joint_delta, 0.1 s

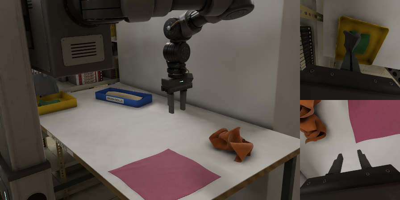R joints 91 16 -114 116 -68 -9 98, 418 -125 162, 0 0 -100, -100 2 0, 45. L joints 84 89 -107 53 -72 13 -125, 247 815 183, 0 0 -100, -2 -100 0, 3. Torso joints 858. Base. Camera -288 -893 514, 58 76 -29, 79 -61 -4

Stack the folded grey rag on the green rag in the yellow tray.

L476488485477537521501497 B500500500
